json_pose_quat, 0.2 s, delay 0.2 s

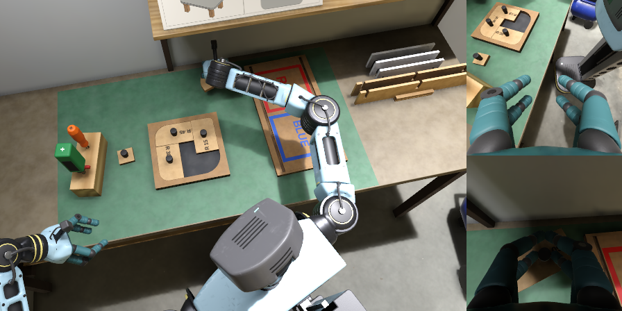R 704 -285 890, 63 -31 -71, -44 -90 0, 0, tips 19 -5 131, 19 8 130, -19 17 131, -19 -17 131. L 372 288 971, -4 -65 -76, -100 6 -1, 40, tips 19 28 131, 19 -28 131, -19 -28 131, -19 28 131. Base. Camera 1 115 1884, 36 -24 -90, -57 -82 0
{"right": {"position": [0.704, -0.285, 0.890], "rotation": [0.085, 0.901, -0.208, 0.372], "gripper": 0.000, "thumb": [0.019, -0.005, 0.131], "index": [0.019, 0.008, 0.130], "middle": [-0.019, 0.017, 0.131], "ring": [-0.019, -0.017, 0.131]}, "left": {"position": [0.372, 0.288, 0.971], "rotation": [0.250, 0.641, -0.685, 0.240], "gripper": 0.040, "thumb": [0.019, 0.028, 0.131], "index": [0.019, -0.028, 0.131], "middle": [-0.019, -0.028, 0.131], "ring": [-0.019, 0.028, 0.131]}, "base": [0.000, 0.000, 0.000]}

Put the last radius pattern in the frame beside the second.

{"right": {"position": [0.675, -0.255, 0.897], "rotation": [0.016, 0.927, -0.046, 0.372], "thumb": [0.019, -0.002, 0.129], "index": [0.019, 0.005, 0.129], "middle": [-0.019, 0.013, 0.130], "ring": [-0.019, -0.013, 0.130]}}
